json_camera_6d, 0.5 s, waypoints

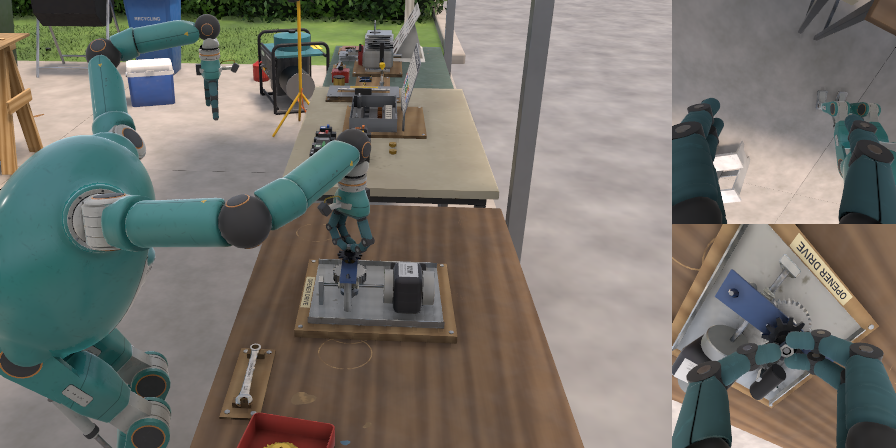R 32 56 1493, -1 90 43, -65 -33 68, 3, tips 0 -11 129, 12 10 130, -12 8 130. L -364 -345 2069, 0 90 44, 23 42 -88, 126, tips 0 75 145, 12 -74 147, -12 -74 147. Base. Camera 829, 0 -90 -44
{"right": {"position": [0.032, 0.056, 1.493], "rotation": [-0.758, 0.278, -0.590, -0.652, -0.333, 0.681], "gripper": 0.003, "thumb": [0.000, -0.011, 0.129], "index": [0.012, 0.010, 0.130], "middle": [-0.012, 0.008, 0.130]}, "left": {"position": [-0.364, -0.345, 2.069], "rotation": [0.973, -0.101, 0.207, 0.230, 0.425, -0.876], "gripper": 0.126, "thumb": [0.000, 0.075, 0.145], "index": [0.012, -0.074, 0.147], "middle": [-0.012, -0.074, 0.147]}, "base": [0.000, 0.000, 0.000]}

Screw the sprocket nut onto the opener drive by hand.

{"right": {"position": [0.030, 0.056, 1.493], "rotation": [-0.920, -0.178, 0.349, 0.392, -0.403, 0.827], "gripper": 0.000, "thumb": [0.000, -0.007, 0.127], "index": [0.012, 0.006, 0.128], "middle": [-0.012, 0.005, 0.129]}, "left": {"position": [-0.364, -0.345, 2.068], "rotation": [0.973, -0.101, 0.207, 0.230, 0.425, -0.876], "gripper": 0.126, "thumb": [0.000, 0.075, 0.145], "index": [0.012, -0.074, 0.147], "middle": [-0.012, -0.074, 0.147]}, "base": [0.000, 0.000, 0.000]}
